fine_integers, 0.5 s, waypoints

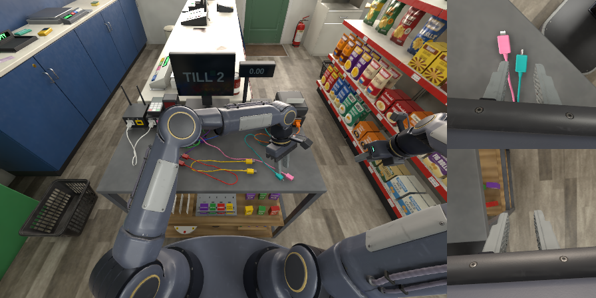R 394 -493 1011, 34 0 -94, 0 -100 0, 31. L 400 -224 946, -27 -21 -94, -62 79 0, 32. Base. Head 0 52. Camera 48 -2 1506, 62 0 -79, 0 -100 0
39412,-49317,101133,30914,25,5426,3101,40031,-22437,94642,9163,-26570,1560,3171,0,0,0,-16,9015

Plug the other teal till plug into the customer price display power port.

39429,-49331,101114,30905,27,5425,3101,39977,-22268,89730,9191,-26511,1628,2471,19,1,-2,-31,8994
